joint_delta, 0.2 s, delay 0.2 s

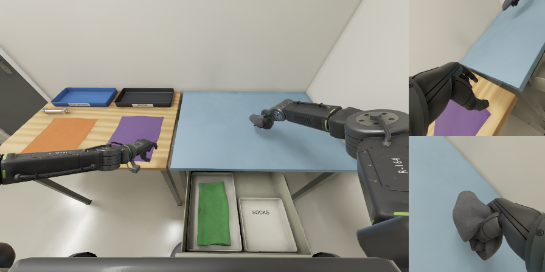R joints 85 36 -121 57 82 -26 37, 684 -309 273, 0 0 -100, 100 -1 0, 11, tips 13 24 105, 18 47 106, 3 49 106, -11 43 103, -24 43 92. L joints 87 67 -125 117 8 -25 80, 485 232 288, 19 -9 -98, -88 42 -21, 30, tips 12 -10 105, 13 -69 105, 6 -37 63, -8 -34 55, -18 -33 50. Torso joints 782. Base. Head 0 50. Camera 131 0 834, 64 0 -77, 0 -100 0

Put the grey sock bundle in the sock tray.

R521537479580421503584489t500504499i500498500m500498499r500498499l500500500 L500500500501499499500499t500500500i500500500m500500500r500500500l500500499 B500500500
